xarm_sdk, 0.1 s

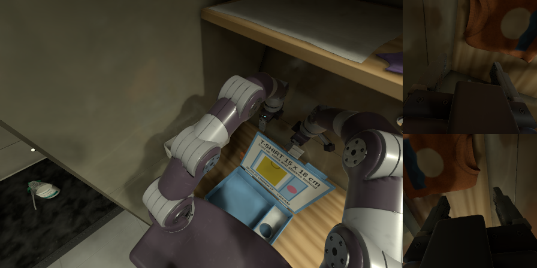R 579 -53 1055, 27 7 -96, 94 -24 24, 80. L 616 82 1059, 25 -8 -96, -94 23 -26, 80. Base. Head 35 52. Camera 5 43 1640, 50 35 -79, 57 -82 0
right.set_servo_cartesian([579.0, -53.0, 1055.0, 165.8, -7.5, 77.5])
right.set_gripper_position(720)
left.set_servo_cartesian([615.6, 82.2, 1058.7, -164.8, -1.3, -104.0])
left.set_gripper_position(725)
base.move(0.0, 0.0, 0.0)
head.move(34.9, 52.1)

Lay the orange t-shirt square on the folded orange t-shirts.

right.set_servo_cartesian([599.2, -56.0, 1078.2, 160.4, -4.5, 77.3])
right.set_gripper_position(765)
left.set_servo_cartesian([635.6, 79.3, 1083.5, -159.2, -0.9, -103.9])
left.set_gripper_position(770)
base.move(0.1, 0.1, 0.0)
